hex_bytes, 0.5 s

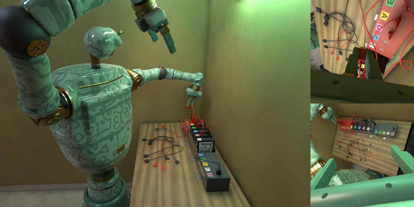R 26 9 627, 39 78 49, 46 29 -84, 110. L 245 462 1214, -33 91 -27, 94 35 4, 15. Base. Camera 700, -1 34 94, 100 2 0

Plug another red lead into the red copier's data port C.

80080080080080080000077399799149D5D297EFFF800800800
